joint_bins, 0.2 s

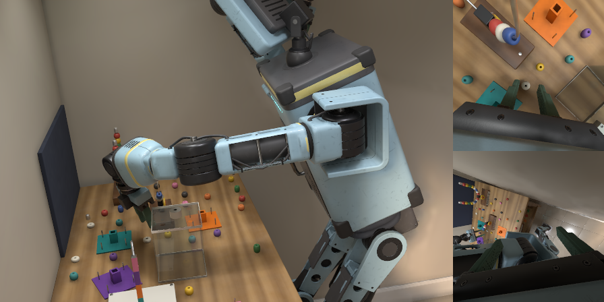R joints 162 -2 26 125 24 110 79, 31 -380 483, 35 -1 -94, -77 -57 -28, 110. L joints 108 8 -103 61 -71 78 82, 541 23 69, -22 -14 -96, -55 83 0, 37. Torso joints 451. Base. Camera 388 1282 765, -7 -93 -37, -99 10 -6

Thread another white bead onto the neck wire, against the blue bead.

128 128 128 128 128 128 128 255 120 126 125 121 124 123 120 86 128 128 128 128
